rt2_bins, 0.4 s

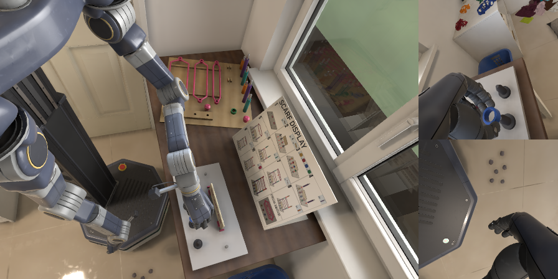R 66 -225 464, -81 12 -58, 50 -38 -78, 96, tips 15 -12 123, 21 106 124, 4 106 125, -13 107 122, -28 104 102. L 426 -145 849, -1 -1 -100, -73 68 1, 22, tips 15 -28 124, 21 -64 125, 4 -65 126, -12 -59 122, -27 -61 109. Base. Camera 425 -332 1656, -1 53 -85, 97 22 12

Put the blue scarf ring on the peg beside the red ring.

0 128 128 128 128 128 128 0 128 128 128 128 128 128 128 128 128 128 128 128 128 128 128 128 124 114 128 128 130 237 128 129 129 128 128 128 128 129 127 128 128 128 128 128 128 128 128 128
